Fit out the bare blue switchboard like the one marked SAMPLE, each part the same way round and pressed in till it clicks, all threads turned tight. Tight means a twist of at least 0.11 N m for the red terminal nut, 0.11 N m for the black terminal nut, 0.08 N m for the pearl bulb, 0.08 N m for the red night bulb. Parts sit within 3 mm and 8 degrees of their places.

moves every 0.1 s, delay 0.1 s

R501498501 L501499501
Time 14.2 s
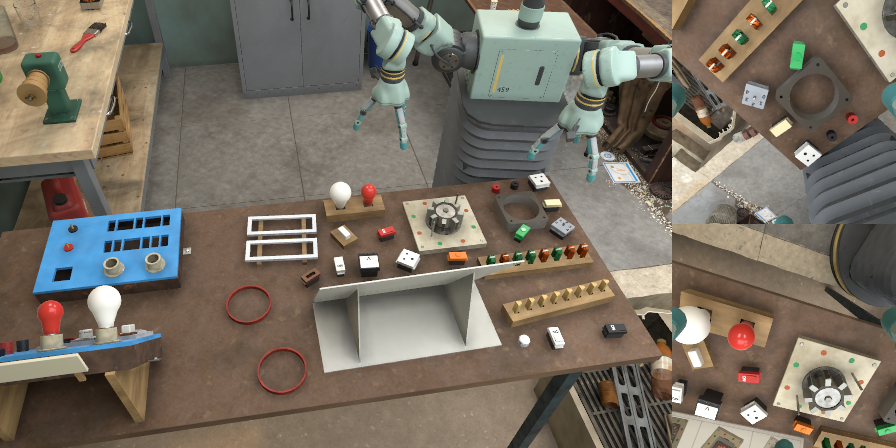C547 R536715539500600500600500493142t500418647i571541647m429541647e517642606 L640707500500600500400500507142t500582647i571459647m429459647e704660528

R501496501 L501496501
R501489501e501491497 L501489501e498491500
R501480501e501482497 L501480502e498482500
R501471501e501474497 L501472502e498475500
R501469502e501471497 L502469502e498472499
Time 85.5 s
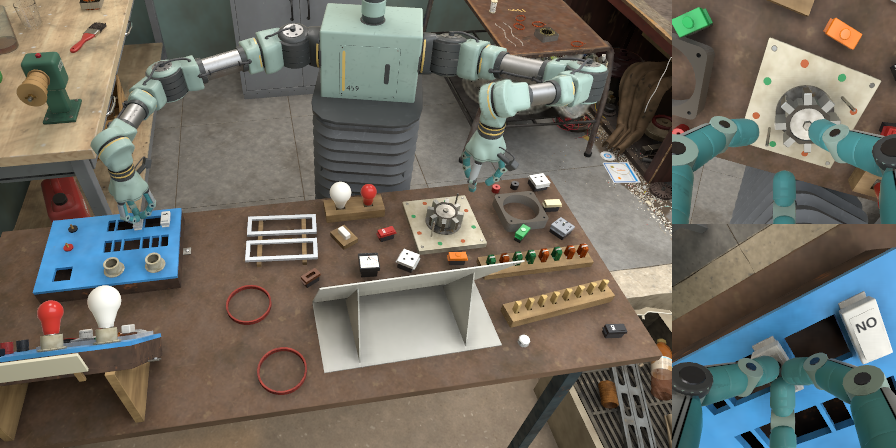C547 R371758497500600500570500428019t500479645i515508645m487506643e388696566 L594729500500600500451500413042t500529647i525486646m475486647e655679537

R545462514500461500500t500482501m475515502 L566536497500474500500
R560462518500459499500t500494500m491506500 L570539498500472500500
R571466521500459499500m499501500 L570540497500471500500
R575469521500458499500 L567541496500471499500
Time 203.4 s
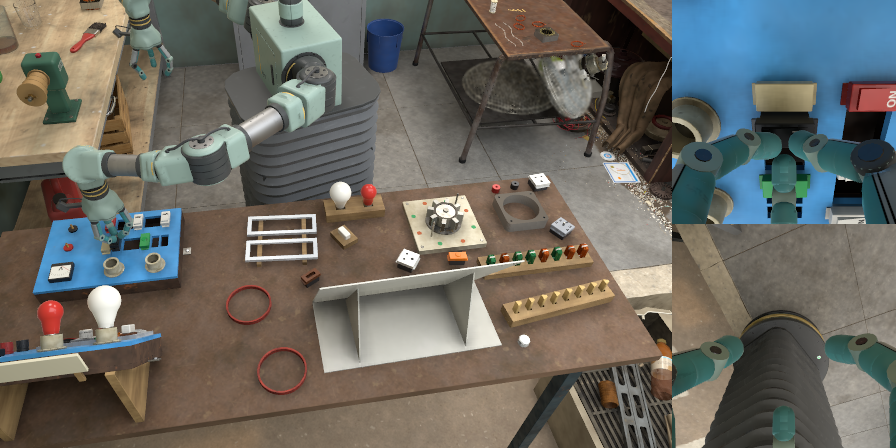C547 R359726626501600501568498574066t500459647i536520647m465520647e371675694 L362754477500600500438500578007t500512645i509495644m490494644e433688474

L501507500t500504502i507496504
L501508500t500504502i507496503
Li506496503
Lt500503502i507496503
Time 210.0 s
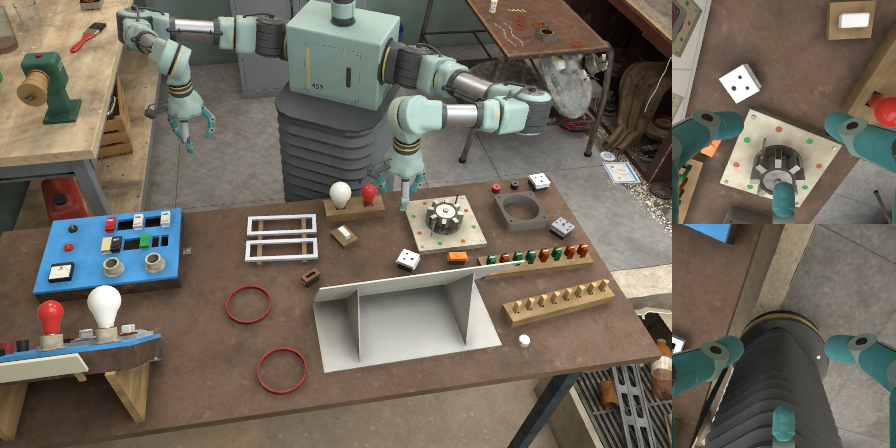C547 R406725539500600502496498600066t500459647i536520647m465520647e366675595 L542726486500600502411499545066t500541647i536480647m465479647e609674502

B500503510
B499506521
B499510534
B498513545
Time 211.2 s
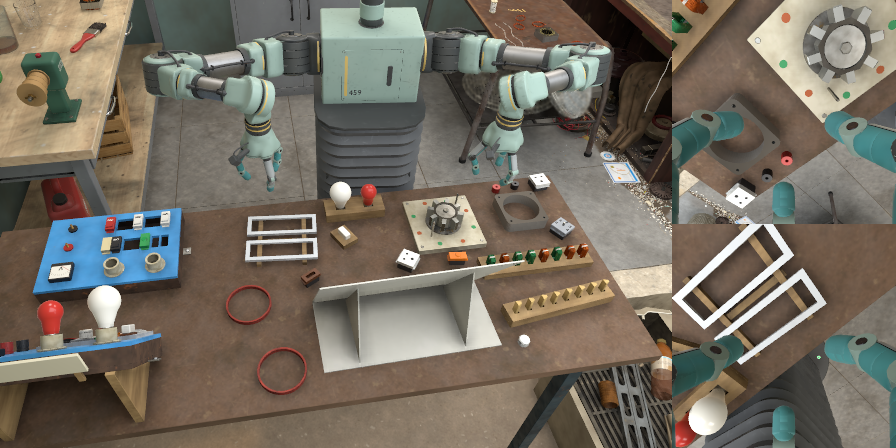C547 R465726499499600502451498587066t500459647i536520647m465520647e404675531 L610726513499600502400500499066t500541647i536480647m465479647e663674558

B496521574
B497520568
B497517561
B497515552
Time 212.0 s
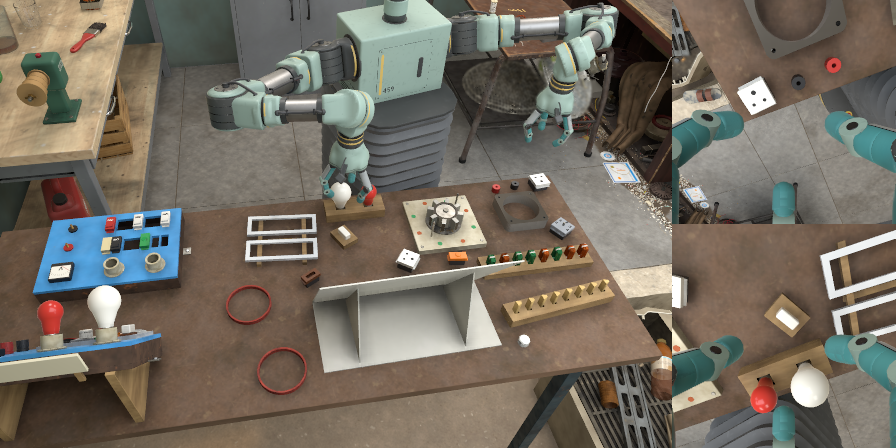C547 R511725489498600501427498569066t500459647i536520647m465520647e442675502 L645726546499600501405499470066t500541647i536480647m465479647e682674605

hold
hold
hold
hold
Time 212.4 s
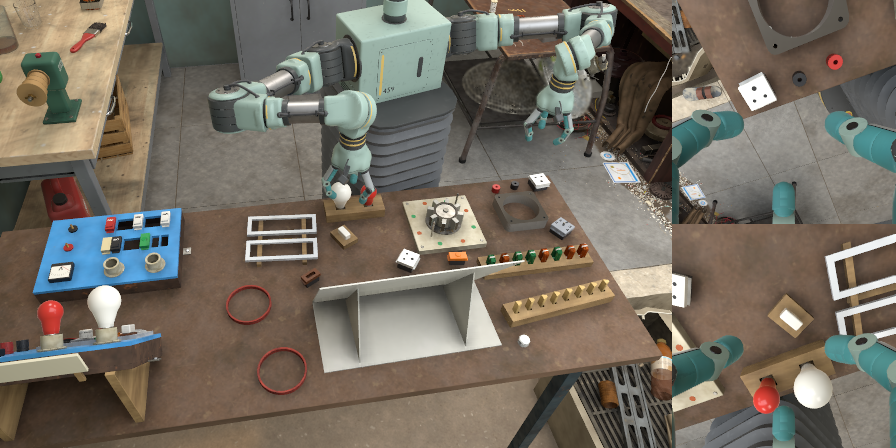C547 R510726489499600501427498569066t500459647i536520647m465520647e443675502 L644726546499600502405500470066t500541647i536480647m465479647e682674605

R502500501500502500500
R512507496500510500500
R524515490499521500500
R540525482499533500500
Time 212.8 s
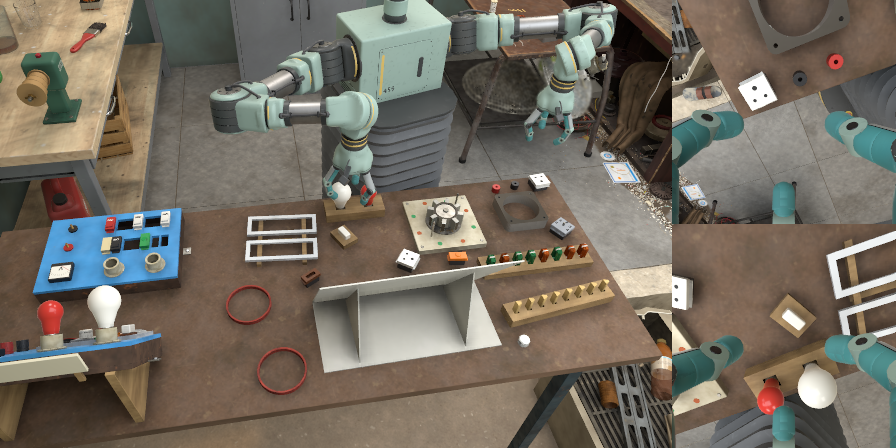C547 R513727488499600501433498574066t500459647i536520647m465520647e445676500 L644726546499600502405500470066t500541647i536480647m465479647e682674605

R552533477499543500500
R560538475499549500500
R562541474499552500500
R562541474498553499500
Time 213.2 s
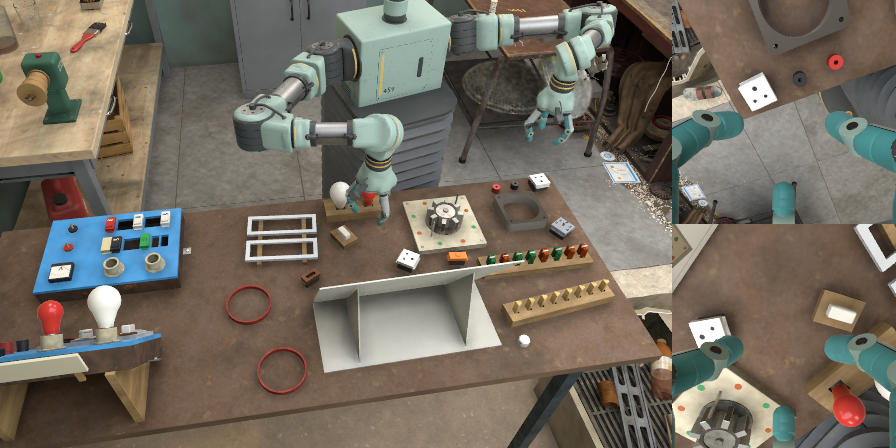C547 R530738480498600501475498597066t500459647i536520647m465520647e461683491 L645726546499600502405500470066t500541647i536480647m465479647e682674605

R558542475498554499500
R550543479498553499500
R540544484499549499500
R526541490499537499500
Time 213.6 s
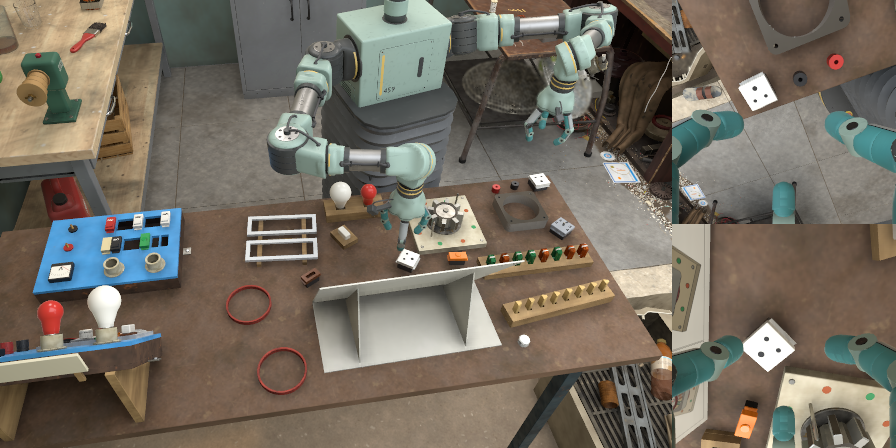C547 R546752473499600501530499595066t500459647i536520647m465520647e478694487 L645726546499600502405500470066t500541647i536480647m465479647e682674605

R513535495499523499500
R505523498
R500512500
hold
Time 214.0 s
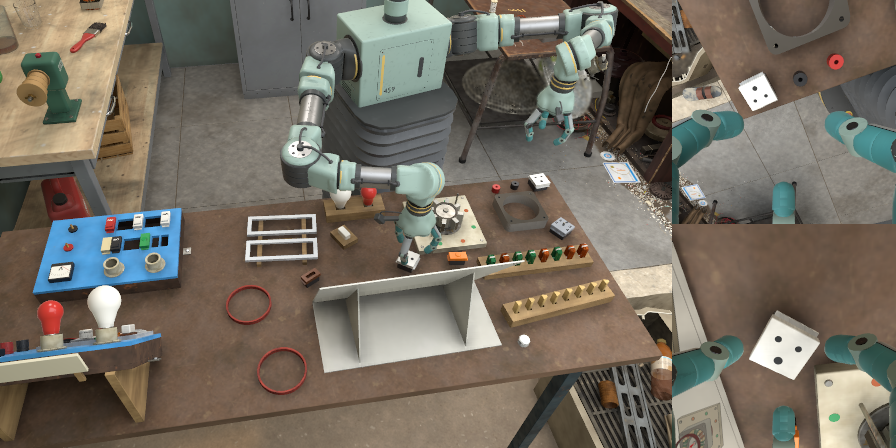C547 R550761471500600500549500587066t500459647i536520647m465520647e481701487 L645726546499600502405500470066t500541647i536480647m465479647e682674605

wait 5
R498499501
hold
R498499500
hold
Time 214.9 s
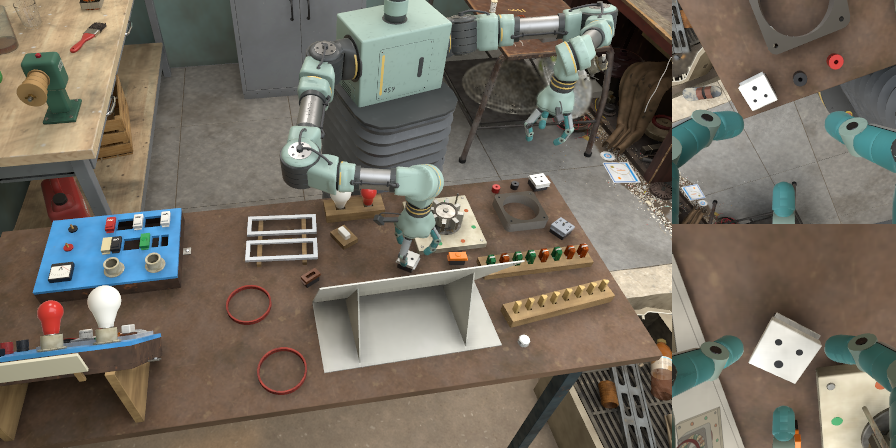C547 R550761471500600500549500587066t500459647i536520647m465520647e481701487 L645726546499600502405500470066t500541647i536480647m465479647e682674605

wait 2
R498501502500499500500
R497504503500498500500
R497509503500497500500
R498513502
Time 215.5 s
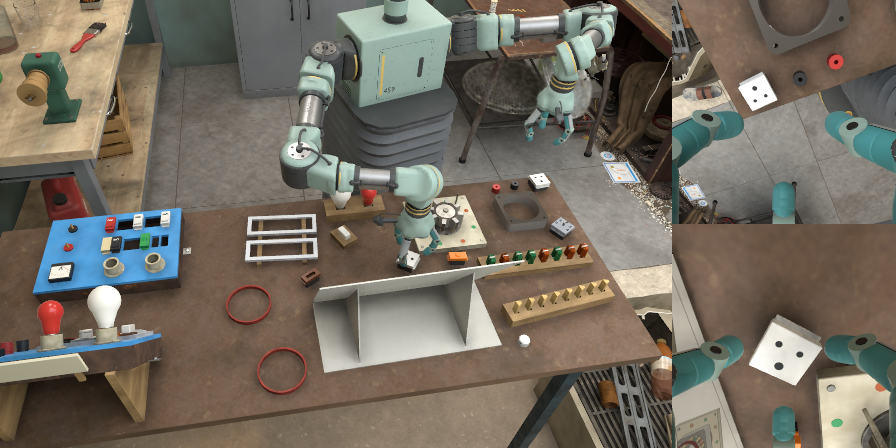C547 R549762471500600500548500588066t500459647i536520647m465520647e480702487 L645726546499600502405500470066t500541647i536480647m465479647e682674605

R499515502
R499513501
R499508501
R499504501
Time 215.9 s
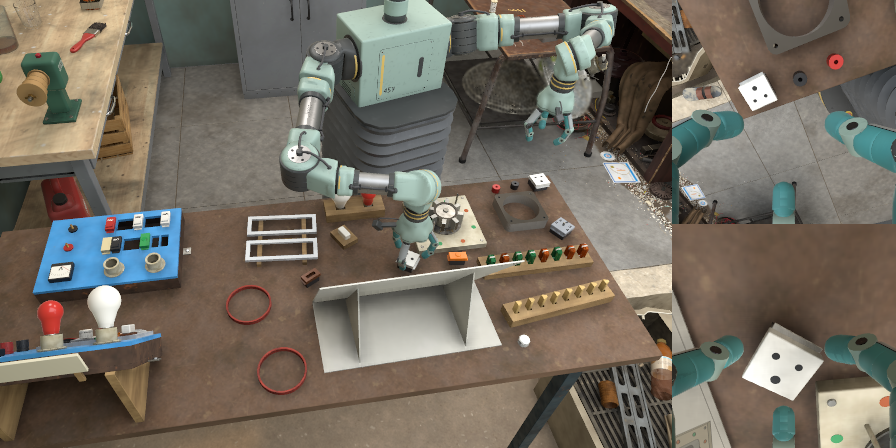C547 R549767471500600500546500589066t500459647i536520647m465520647e480705487 L645726546499600502405500470066t500541647i536480647m465479647e682674605

hold
hold
hold
Rt500504500i496498500m504498500
Rt500505500
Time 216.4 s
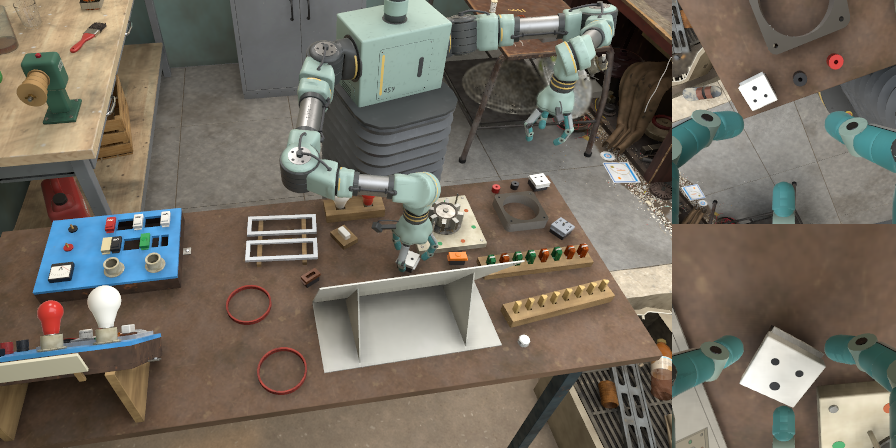C547 R549768472500600500546500589065t500460647i535520647m465520647e480705487 L645726546499600502405500470066t500541647i536480647m465479647e682674605

Rt500505500i496498500m504498500
Rt500505500i496498500m504498500
Rt500505500i496498500m504497500
Rt500505500i496498500m504497500
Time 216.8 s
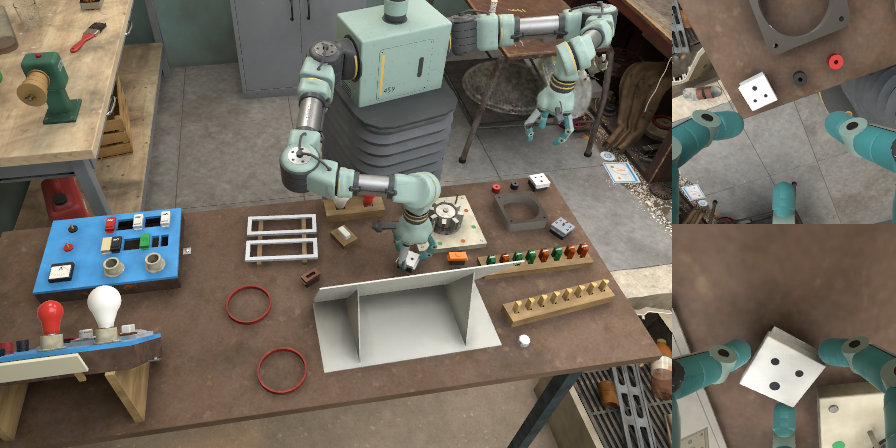C547 R549768472500600500546500589053t500466647i530518647m470517647e480705487 L645726546499600502405500470066t500541647i536480647m465479647e682674605

Rt500505500i496498500m504497500
Rt500502499i498499499m503499499
Rt500505498i492496497m508496497
Rt500509496i487492495m513493495
R499497501t500511497i485492495m515492495 L500501501
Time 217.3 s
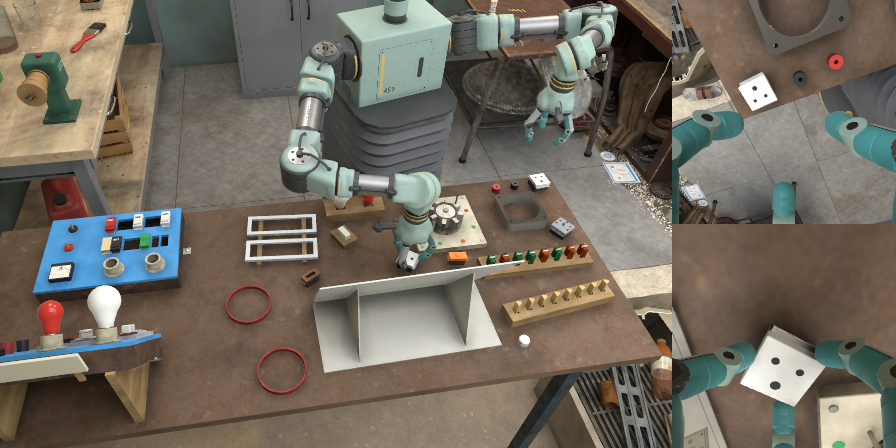C547 R549768472500600500546500589049t500469646i529517646m471516647e480705487 L645726546499600502405500470066t500541647i536480647m465479647e682674605

R499489501500498500500 L506514501500501500500
R499477501500495500500 L513530502500503500500
R498460501500492500500t500509497m515492494 L521549503499504500500
R494445503500489500500 L527563503499505499500
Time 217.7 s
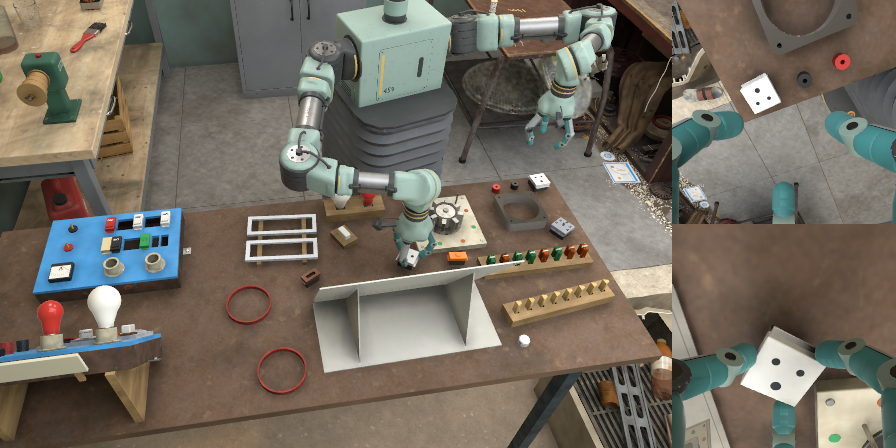C547 R549763472500600500543500590049t500470646i529517646m471517647e480702487 L648733546499600502404499472066t500541647i536480647m465479647e683678607

R481438509500488500500 L527569503498506499500
R466438517500487500500 L523567504499506499500
R449444524500487500500 L515557503499505499500
R436450529500487500500 L507544502
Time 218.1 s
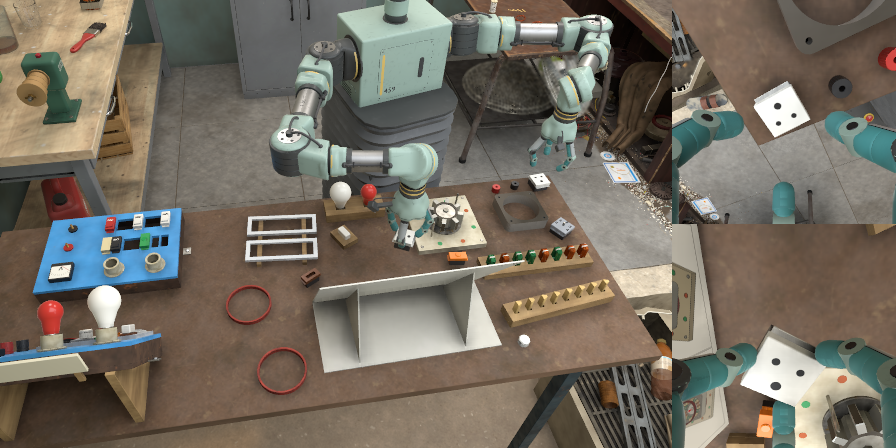C547 R541744475500600500531500595049t500470646i529517646m471517647e472690488 L656754547499600501403500477066t500541647i536480647m465479647e684687611

R428456532500487500500 L502527501499502499500
R426460533500487500500 L500514501
R433465530500488500500
R443471526501490501500
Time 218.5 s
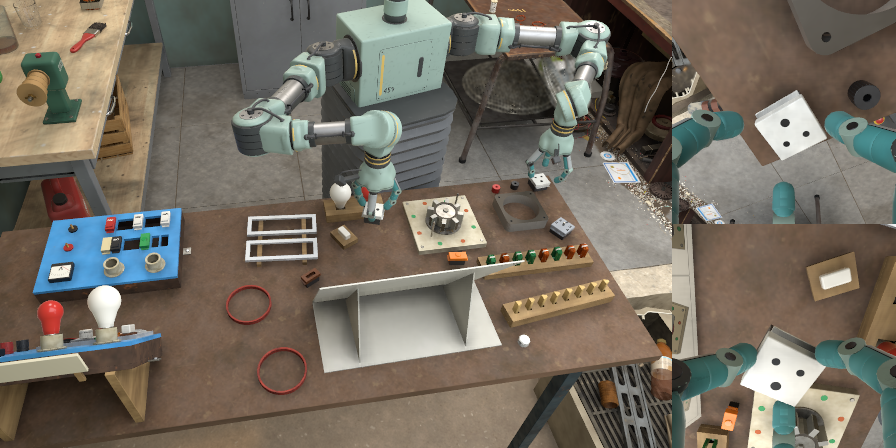C547 R520731485501600499517501598049t500470646i529517646m471517647e450682496 L656761547500600500402500479066t500541647i536480647m465479647e684691611

R462480518501493501500
R479489511
hold
hold
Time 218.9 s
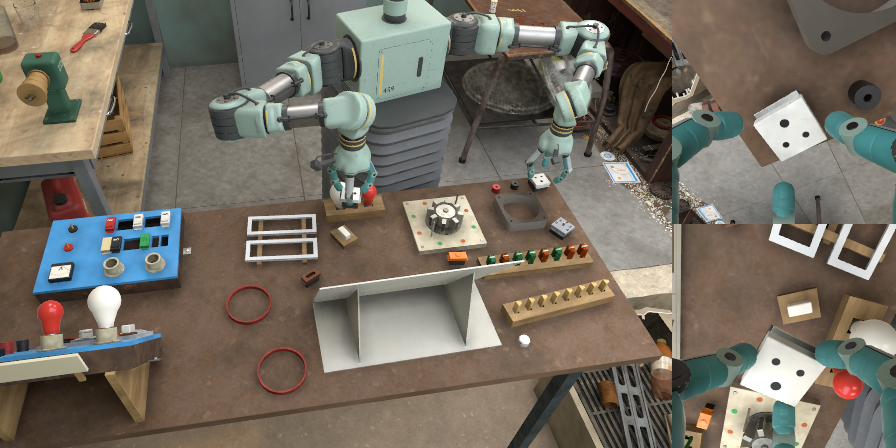C547 R510727489500600500511500599049t500470646i529517646m471517647e442680501 L656761547500600500402500479066t500541647i536480647m465479647e684691611

hold
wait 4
L500498500
hold
hold
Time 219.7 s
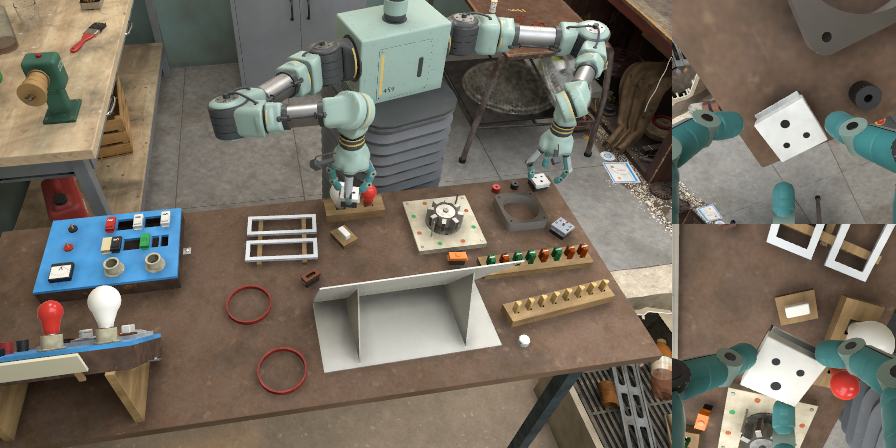C547 R510727489500600500511500599049t500470646i529517646m471517647e442680502 L657761547500600500402500479066t500541647i536480647m465479647e684691611

hold
L497501502500498500500
L495505503500497501500
L494511503
L496515502
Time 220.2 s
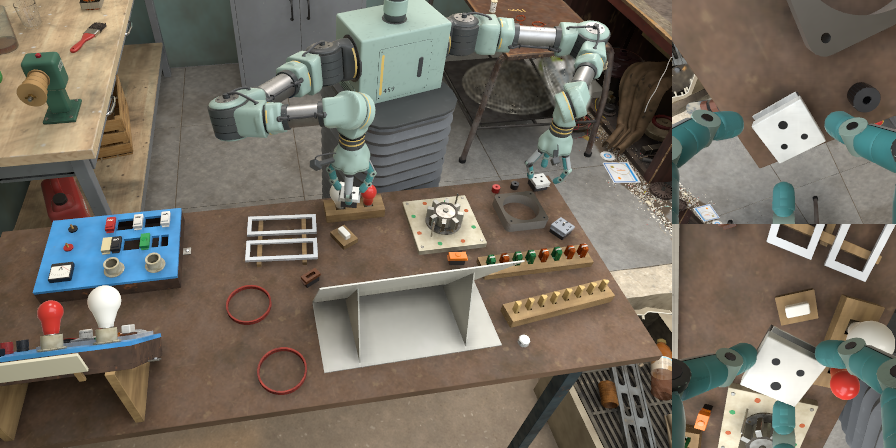C547 R510727489500600500511500599049t500470646i529517646m471517647e442680501 L656763547500600500403500477066t500541647i536480647m465479647e684691611

L498515502
L499513501
L500508501
hold
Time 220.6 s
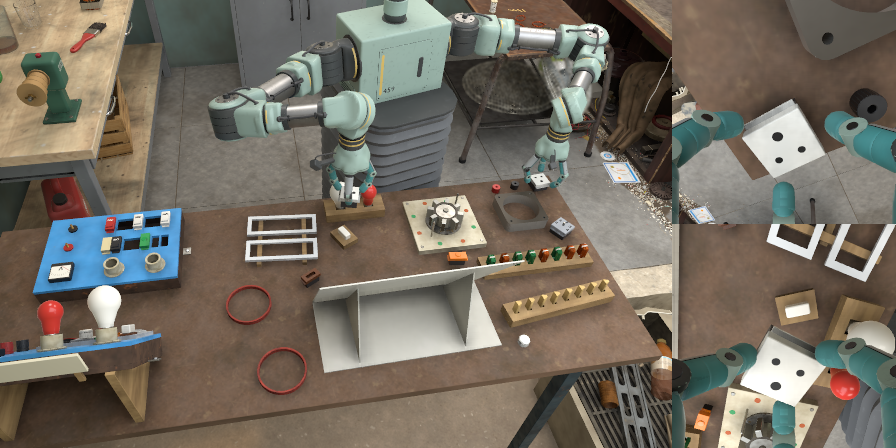C547 R510727489500600500511500599049t500470646i529517646m471517647e442680501 L655767548499600500403499477066t500541647i536480647m465479647e684693610

hold
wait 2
Lt500495500i495502500m505503500
hold
L499499501t500495500i496502500
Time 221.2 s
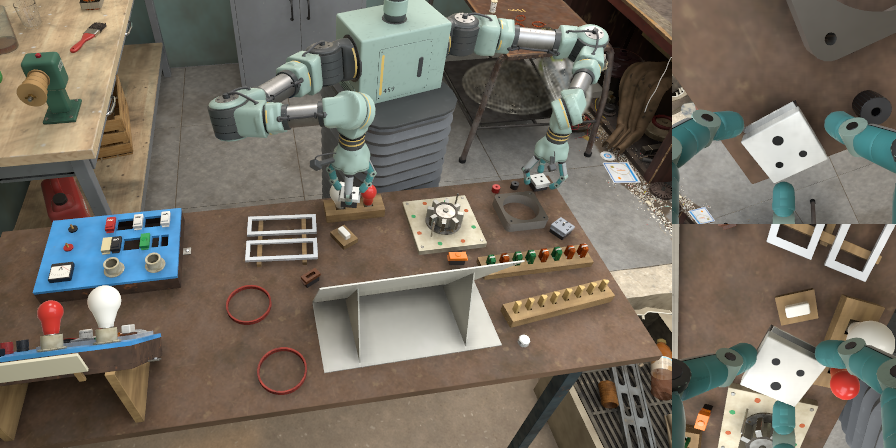C547 R510727489500600500511500599049t500470646i529517646m471517647e442680501 L655768548499600500403499477062t500539647i534480647m466480647e684694610

Lt500495500i496503500m505503500
Lt500495500i496503500m505503500
Lt500495500i496503500m505503500
Lt500495500i499500500m501500500
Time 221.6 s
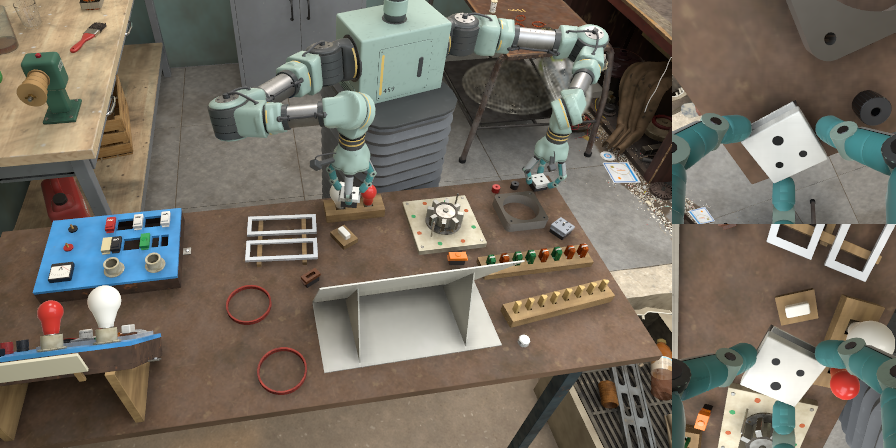C547 R510727489500600500511500599049t500470646i529517646m471517647e442680501 L655768548499600500403499477051t500533647i530483647m471483647e684694610

Lt500498499i497501499m503502499
Lt500494498i491505497m509505497
Lt500491497i486508495m515509495
L500495501500496500500t500489496i484509494m516509493
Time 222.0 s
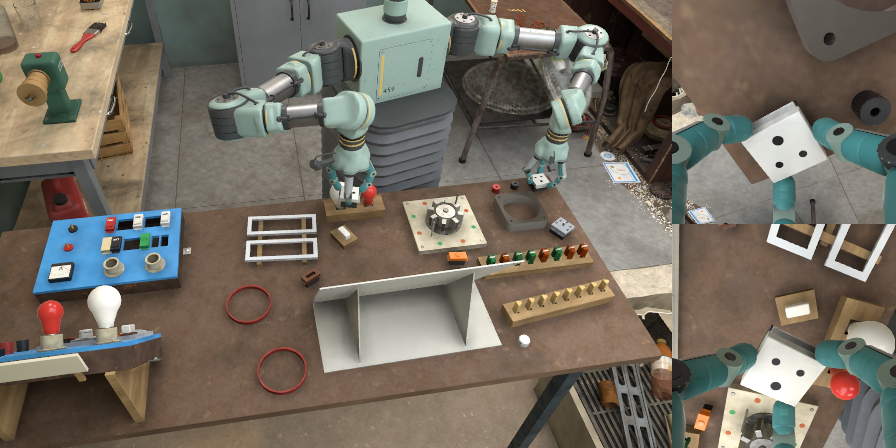C547 R510727489500600500511500599049t500470646i529517646m471517647e442680501 L655768548499600500403499477049t500531646i530483647m471484647e684694610

L499488501500489499500m516509494
L497475500500479499500
L492460499500470499500t500490497
L487447499500464500500i483508494
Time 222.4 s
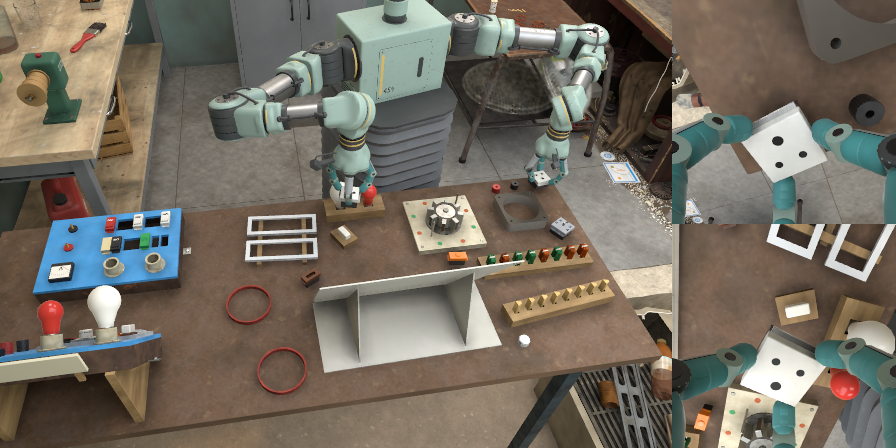C547 R510727489500600500511500599049t500470646i529517646m471517647e442680501 L655762547500600500408500460049t500530646i530484647m472484647e684692610

L482438498499461500500
L479434497500460500500i484509495
L477431497500460500500e496472482
L478435497500462500500e496471483
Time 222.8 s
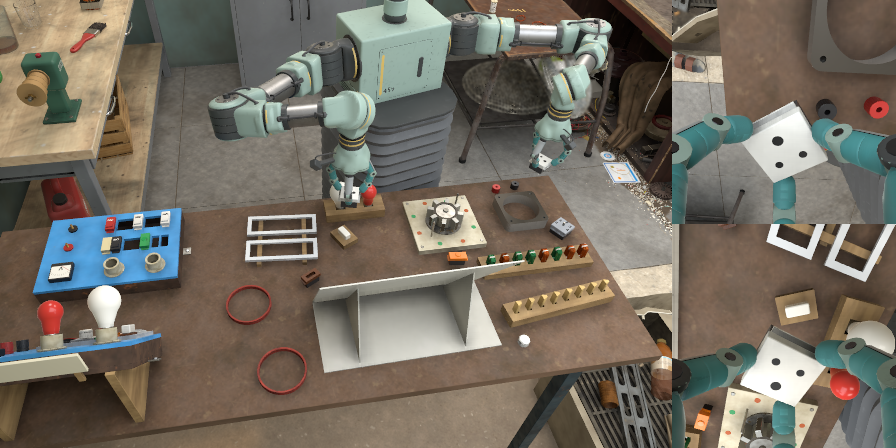C547 R510727489500600500511500599049t500470646i529517646m471517647e442680501 L649743546500600500433500426049t500530646i530484647m472484647e684685608

L480441498500467500500
L485456499500475500500
L491472500501485500500
L496486501501492500500
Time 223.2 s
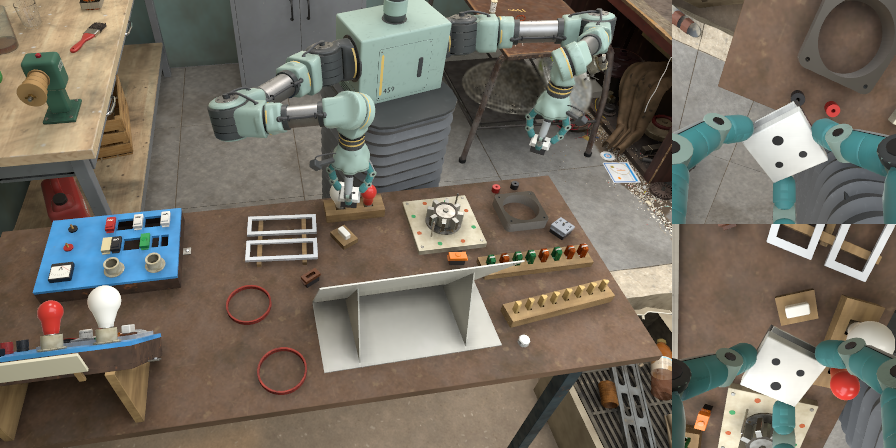C547 R510727489500600500511500599049t500470646i529517646m471517647e442680501 L644728546500600499458500409049t500530646i530484647m472484647e682678604

hold
L499498501500499500500
hold
hold
B500499498
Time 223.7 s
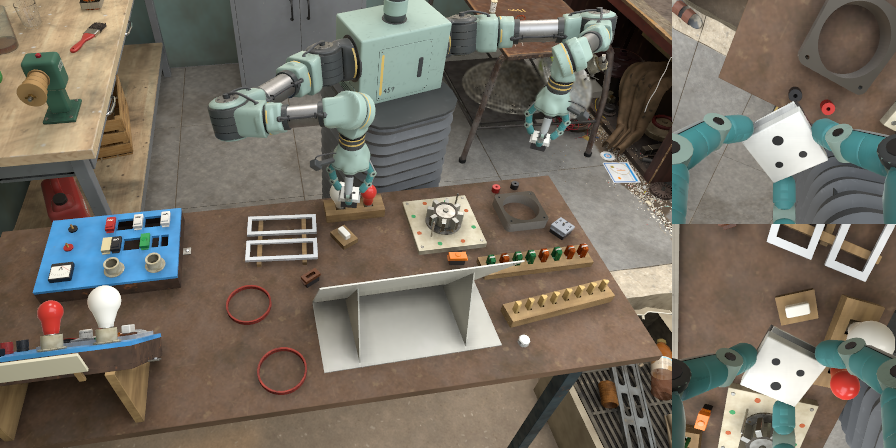C547 R510727489500600500511500599049t500470646i529517646m471517647e442680501 L643727546500600500460500408049t500530646i530484647m472484647e682677603

B500496492
B501491482
L498498500 B501485472
B501480463
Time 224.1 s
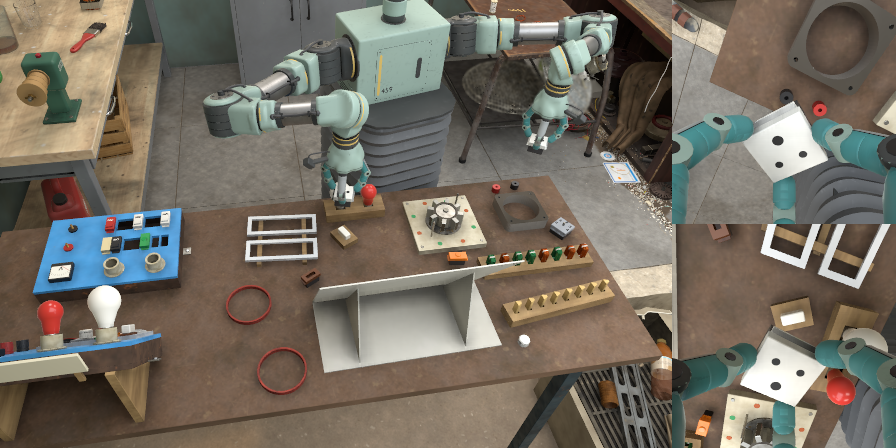C547 R502726490499600500516500599049t500470646i529517646m471517647e434680505 L638727540500600500456500410049t500530646i530484647m472484647e679678595

B501475454
B501471446
B501468439
B501465433
